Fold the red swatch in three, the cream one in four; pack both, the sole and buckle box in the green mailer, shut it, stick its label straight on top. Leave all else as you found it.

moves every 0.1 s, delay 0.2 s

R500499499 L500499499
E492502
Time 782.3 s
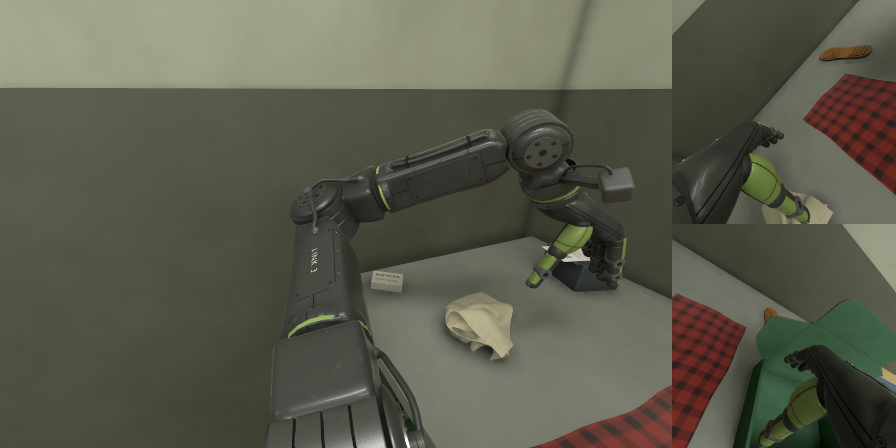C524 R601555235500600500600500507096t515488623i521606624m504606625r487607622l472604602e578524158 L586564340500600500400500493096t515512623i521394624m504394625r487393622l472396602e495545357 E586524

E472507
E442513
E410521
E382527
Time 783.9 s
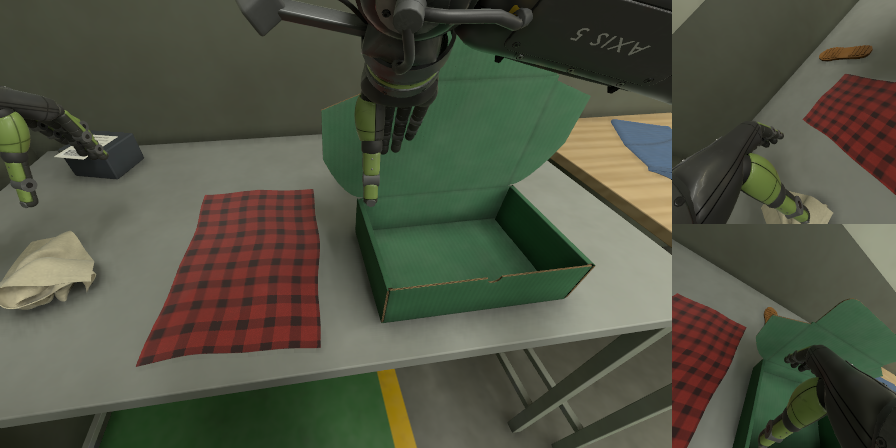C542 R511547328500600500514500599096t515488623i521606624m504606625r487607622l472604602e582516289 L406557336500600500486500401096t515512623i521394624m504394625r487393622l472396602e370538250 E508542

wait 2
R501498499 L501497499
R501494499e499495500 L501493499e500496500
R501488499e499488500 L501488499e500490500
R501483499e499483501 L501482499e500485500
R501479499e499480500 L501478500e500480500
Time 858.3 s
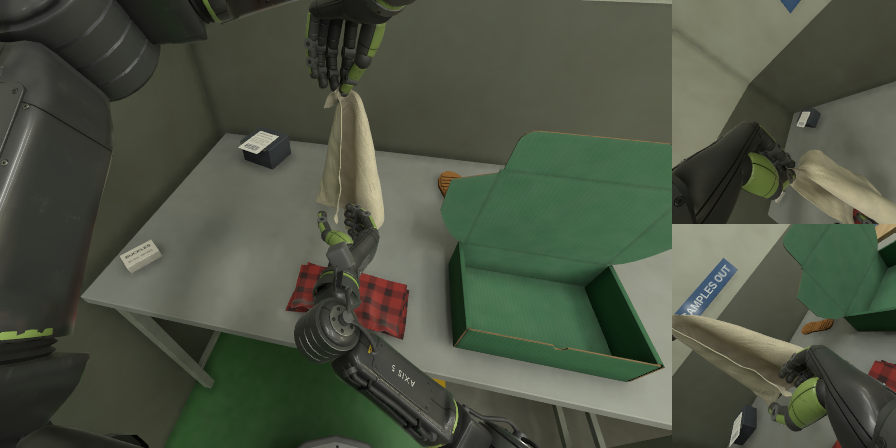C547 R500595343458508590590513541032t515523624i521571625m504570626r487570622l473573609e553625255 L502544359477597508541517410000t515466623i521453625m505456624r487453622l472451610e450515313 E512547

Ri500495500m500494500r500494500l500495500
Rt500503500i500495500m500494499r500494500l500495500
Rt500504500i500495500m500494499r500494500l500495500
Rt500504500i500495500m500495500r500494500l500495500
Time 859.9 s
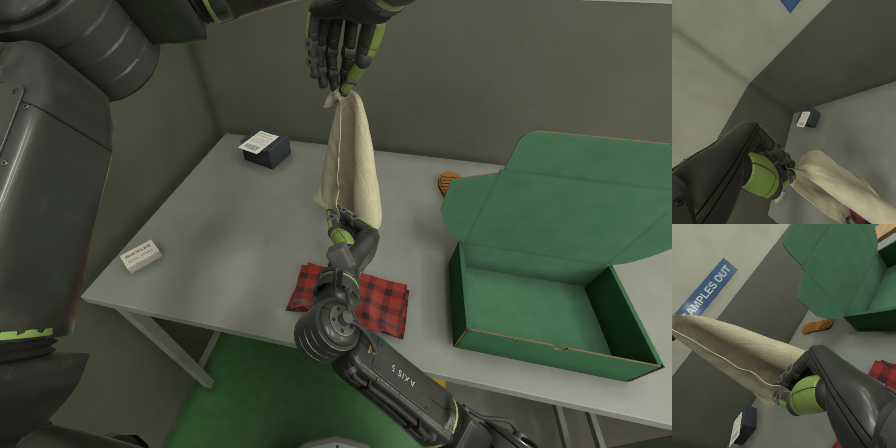C547 R500595343458508590590513541000t515538626i521551626m504548626r488547621l472550609e553625255 L502544359477597508541517411000t515466623i521453625m505456624r487453622l472451610e450515313 E512547

Rt503527488i498485493m501492495
Rt504533485i497482492m501491495
hold
R500496495t505532485e502499503
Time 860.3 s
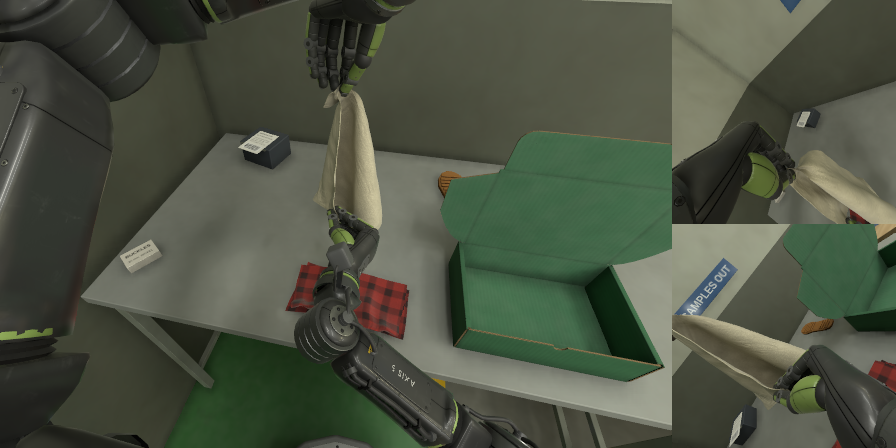C547 R500595343458508590590513541000t514539625i520548625m504547625r488547621l473549609e553625255 L502544359477597508541517411000t515466623i521453625m505456624r487453622l472451610e450515313 E512547

R500493491e505498505
R501490486e506497506
R500489483e503498503
R500491486
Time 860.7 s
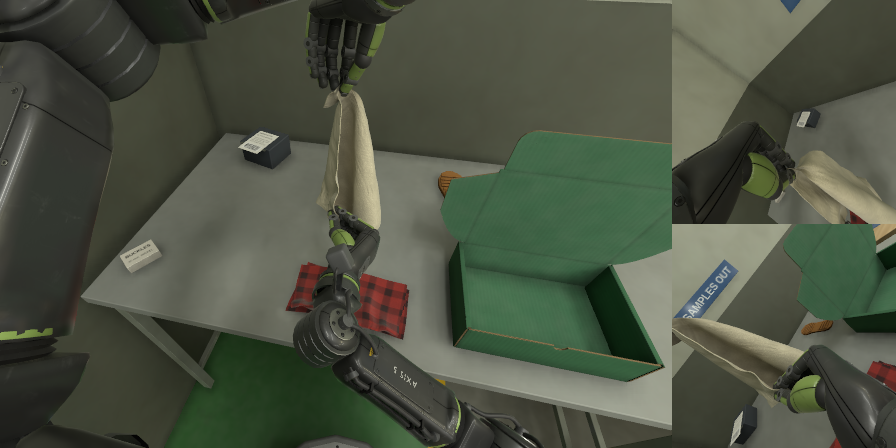C547 R501592340458508590590513541000t514540625i522548625m503546625r488547621l473549609e555624256 L502544359477597508541517411000t515466623i521453625m505456624r487453622l472451610e450515313 E512547

R500493491
R500496495
hold
hold
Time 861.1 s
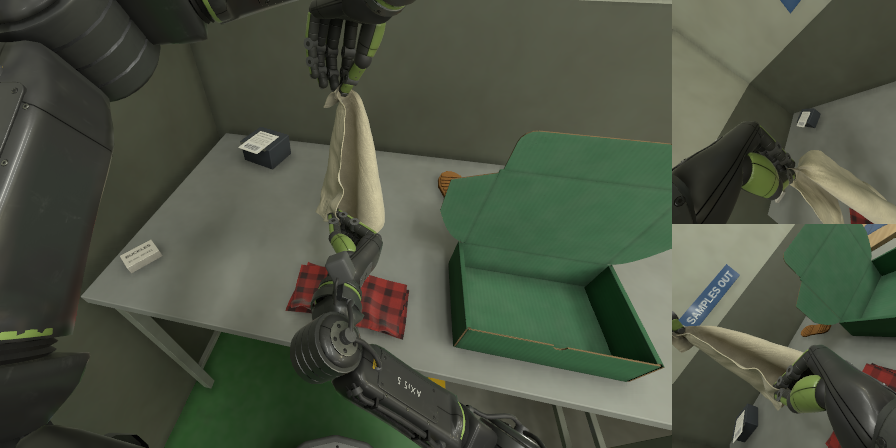C547 R500590336458508590590513541000t514540625i522548625m503546625r488547621l473549609e555624256 L502544359477597508541517411000t515466623i521453625m505456624r487453622l472451610e450515313 E512547

hold
hold
hold
hold
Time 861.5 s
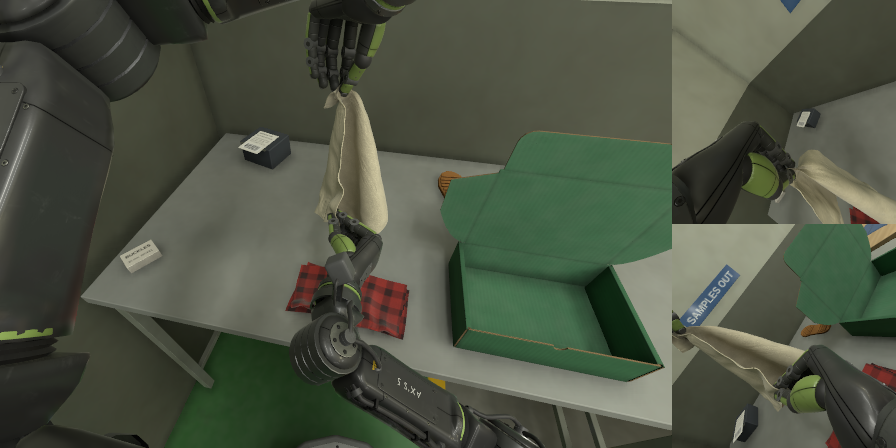C547 R500590336458508590590513541000t514540625i522548625m503546625r488547621l473549609e555624256 L502544359477597508541517411000t515466623i521453625m505456624r487453622l472451610e450515313 E512547

hold
hold
hold
hold
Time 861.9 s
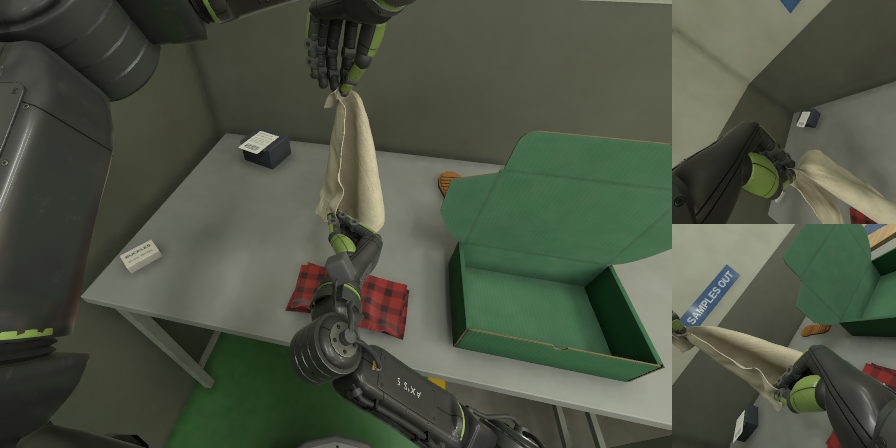C547 R500590336458508590590513541000t514540625i522548625m503546625r488547621l473549609e555624256 L502544359477597508541517410000t515466623i521453625m505456624r487453622l472451610e450515313 E512547

hold
hold
hold
hold
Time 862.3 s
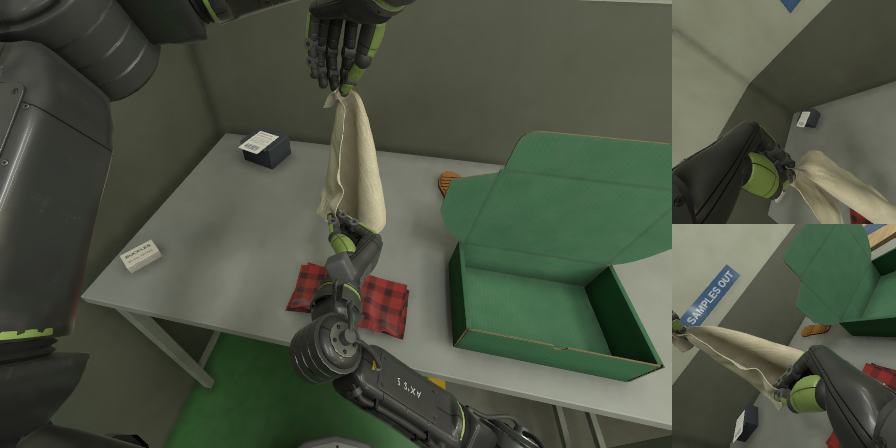C547 R500590336458508590590513541000t514540625i522548625m503546625r488547621l473549609e555624256 L502544359477597508541517411000t515466623i521453625m505456624r487453622l472451610e450515313 E512547

hold
hold
hold
hold
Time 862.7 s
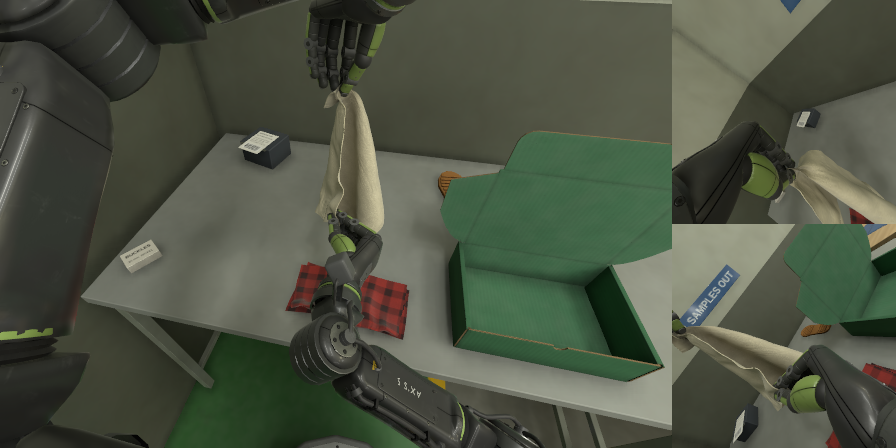C547 R500590336458508590590513541000t514540625i522548625m503546625r488547621l473549609e555624256 L502544359477597508541517411000t515466623i521453625m505456624r487453622l472451610e450515313 E512547

hold
hold
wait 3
R501498499500500499500 L500500499500500499500e498497498
R505492501499499497500 L494505499501500496500e486498499
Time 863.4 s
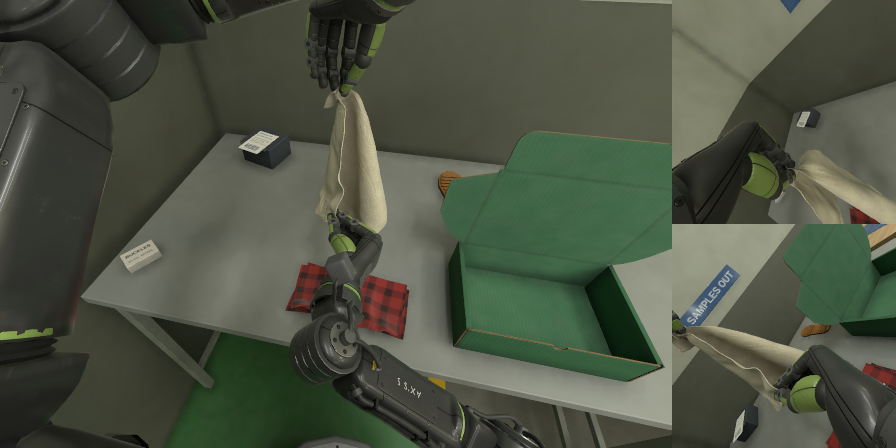C547 R500590336458508590590513541000t514540625i522548625m503546625r488547621l473549609e555624256 L502544359477597508541517411000t515466623i521453625m505456624r487453622l472451610e450515313 E512547

R510485504497497494500 L486512499503501491500e471504502
R516474509494494487500 L476524499505502484500
R522465513491491481500e519479533 L468535500507502478500
R523461514488488475500e523469541 L468538499507502475500
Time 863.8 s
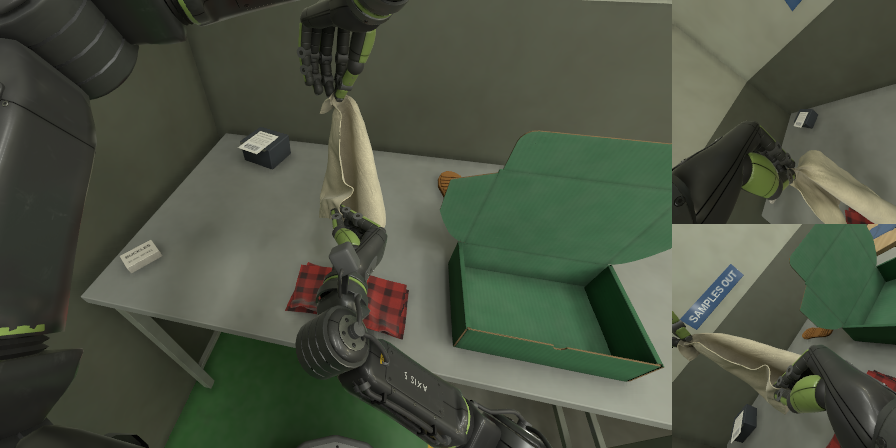C547 R503586337456515588590508544000t514541625i522548625m503546625r488547621l473549609e558621261 L498548359487598511542516410000t515466623i521453625m505456624r487453622l472451610e437517314 E512547

R522462513487486471500e523461544 L473536497507503476500
R520465511486485470500e521456541 L481533496507503479500
R519468510486485470500e520450538 L487531495506502481500
R517471510486485470500e527440535 L493527495505502482500
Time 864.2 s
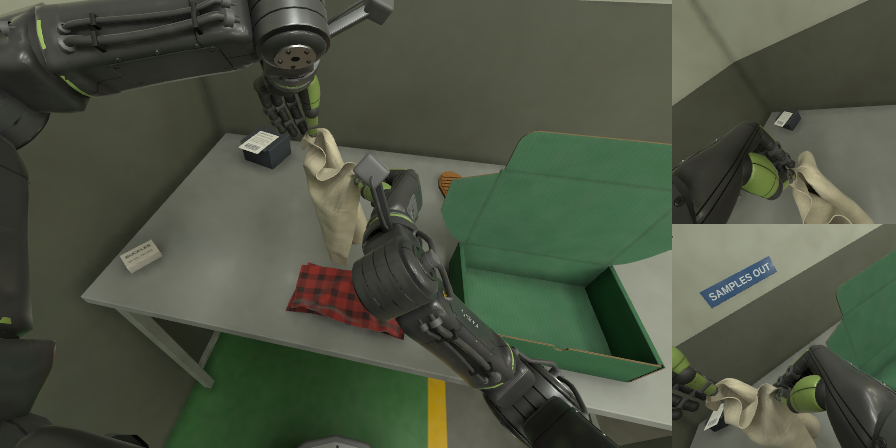C547 R513570343453548574578484560000t514542624i522549625m503548626r488547621l473549609e568605279 L487565359523595522543510410000t515466623i521453625m505456624r487453622l472451610e409533310 E512547

R515472510486485469500e535429531 L496526495505502483500
R513473510486485470500e534424522 L501522494505501484500
R513474509486486470500e525426514 L506520493504501485500
R512475508486486470500e513434508 L512514494504502486500
